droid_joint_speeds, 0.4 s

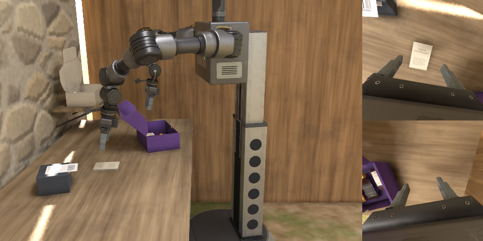R joints 92 42 -120 137 -67 -32 -6, 386 -270 132, 21 2 -98, 11 -99 0, 70. L joints 94 26 -124 87 -51 -5 -35, 605 241 112, 20 -2 -98, -10 -99 0, 99. Torso joints 821. Base. Camera 485 1692 617, -14 -95 -28, -99 15 -2

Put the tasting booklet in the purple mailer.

[0.00, 0.00, 0.00, 0.00, 0.00, 0.00, 0.00, 0.37, -0.14, -0.02, -0.02, -0.09, 0.09, -0.06, -0.06, 0.13, 0.000, 0.000, 0.000, 0.000]
